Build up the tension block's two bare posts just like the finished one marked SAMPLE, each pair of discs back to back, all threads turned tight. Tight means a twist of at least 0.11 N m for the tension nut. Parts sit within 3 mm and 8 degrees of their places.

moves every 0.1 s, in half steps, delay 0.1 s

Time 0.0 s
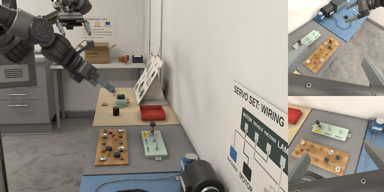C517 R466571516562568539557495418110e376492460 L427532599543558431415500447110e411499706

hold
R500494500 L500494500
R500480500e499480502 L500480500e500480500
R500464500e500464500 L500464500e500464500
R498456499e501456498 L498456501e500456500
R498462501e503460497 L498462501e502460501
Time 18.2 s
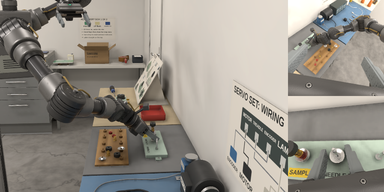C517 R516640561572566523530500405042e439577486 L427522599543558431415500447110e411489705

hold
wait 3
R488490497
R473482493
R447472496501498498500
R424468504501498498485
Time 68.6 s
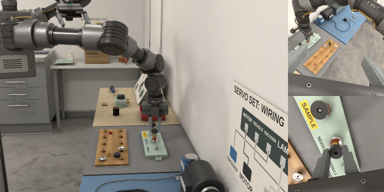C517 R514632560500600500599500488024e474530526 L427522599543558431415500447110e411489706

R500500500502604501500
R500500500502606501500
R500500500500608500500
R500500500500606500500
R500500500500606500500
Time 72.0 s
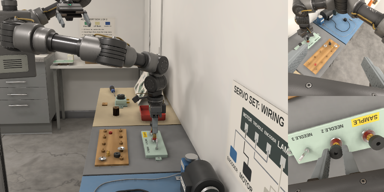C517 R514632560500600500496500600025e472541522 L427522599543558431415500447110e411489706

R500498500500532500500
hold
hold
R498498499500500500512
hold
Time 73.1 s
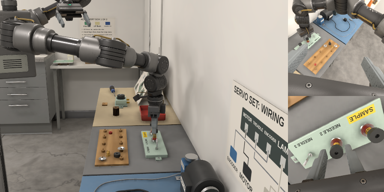C517 R513632560500600500514500599037e472542522 L427522599543558431415500447110e411489706

R498470499501486496500e498474483
R485468488501460490500
R467474475500436484503
R457486466497418479500
R454498463496408476500
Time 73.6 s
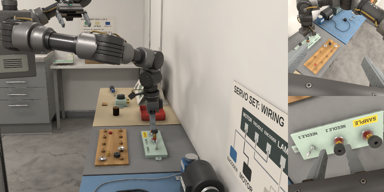C517 R509626557509600502479500598037e468536508 L427522599543558431415500447110e411489706

R452506462490404475500
R454510465487404472500e460494425
R455508467483406471500
R454508465479406471500
R454506465473408470500
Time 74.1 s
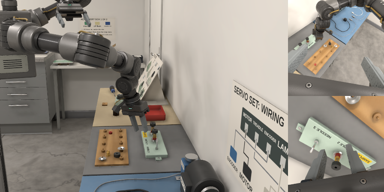C517 R497627547530595507414524545040e457536487 L427522599543558431415500447110e411489706

R452508462470410467500
R454508465468414466500
R455508467465418468500
R459506468463424469500
R462504471464432472500e441504451
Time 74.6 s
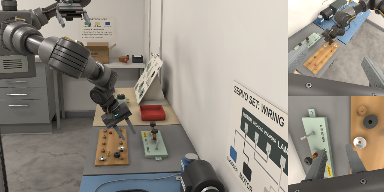C517 R485629538550586512422550463040e441539471 L427522599543558431415500447110e411489706

R466504474466438472500e440502453
R467504477466444472500
R467504477466448472500
R469504477464448474500
R471504476462450473500
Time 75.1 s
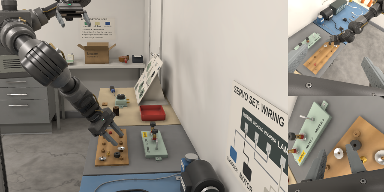C517 R475631531562577516467544416040e428541462 L427522599543558431415500447110e411489706

R471506476460450471500
R467508475460450471500
R462516471457452468500
R461522469456456470500
R469528475470472480500
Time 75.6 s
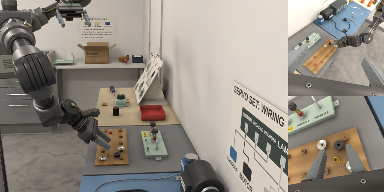C517 R466633524573566519516510402040e424550462 L427522599543558431415500447110e411489706

R482526489488488491500
R492516498
R498506499501500498500
hold
hold
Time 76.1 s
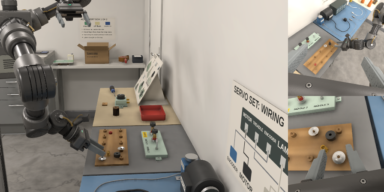C517 R462638521575563519525500403040e424555463 L427522599543558431415500447110e411489706

hold
R501500502
hold
R501500502
hold
hold
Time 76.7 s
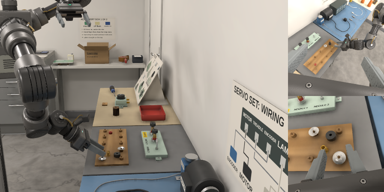C517 R463638521575563519525500403040e424555463 L427522599543558431415500447110e411489706

R502512499
R502522499500498500500
R500526500
R500526500
R500516500
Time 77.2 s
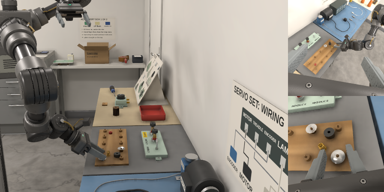C517 R463643521575563520526500403040e425558465 L427522599543558431415500447110e411489706

hold
R498500499
R498500499500500500485
hold
hold
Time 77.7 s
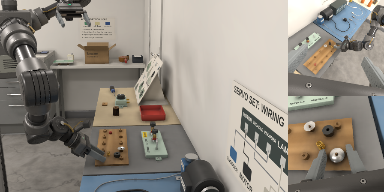C517 R463644521575563520526500403039e425558465 L427522599543558431415500447110e411489706

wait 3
R500500500500500500495
hold
hold
R500486500
R504470501
R515450506
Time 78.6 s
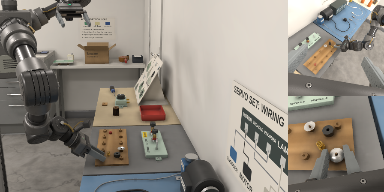C517 R463642521575563520526500403029e425556464 L427522599543558431415500447110e411489706

R532436513500502500500
R566438526502504501500
R599452539502506501500
R617472544500506500500
R623486543500508500500
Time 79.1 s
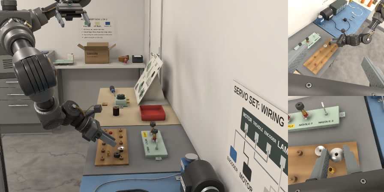C517 R480628528576562518522501402029e428547463 L426522599543558431415500447110e411489706

R625494544500508500500
R620498545500506500500e569502552
R605502541499506502500
R586506534
R554512521
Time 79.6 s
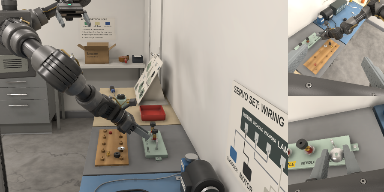C517 R511628539577562513516501401029e444548475 L427522599543558431415500447110e411489705

R528516512
R509512505
hold
hold
hold
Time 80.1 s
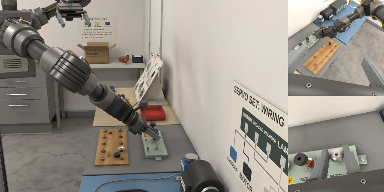C517 R517630541577563513516501401029e446550478 L427522599543558431415500447110e411489705

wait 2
R500500500
R501504502
R503506503
R501508502
R500510500
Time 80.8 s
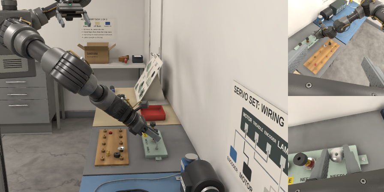C517 R517631541577563513516501401029e447550479 L427522599543558431415500447110e411489706

R500512500
R500512500
R500512500
R500510500
R500510500
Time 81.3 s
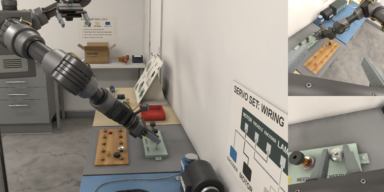C517 R517635541577563513516500401029e447552480 L427522599543558431415500447110e411489706

R500510500
R498510501
R498510501
R500512500
R500512500
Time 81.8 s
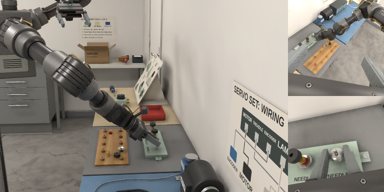C517 R517638541577563513516501401029e447554481 L427522599543558431415500447110e411489706

R500510500
R500510500
R500510500
R498510499
R498512499
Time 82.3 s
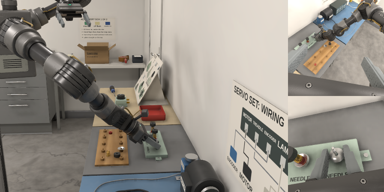C517 R517640541577563513516500401029e448556482 L427522599543558431415500447110e411489706

R500510500500500500513
hold
hold
hold
hold
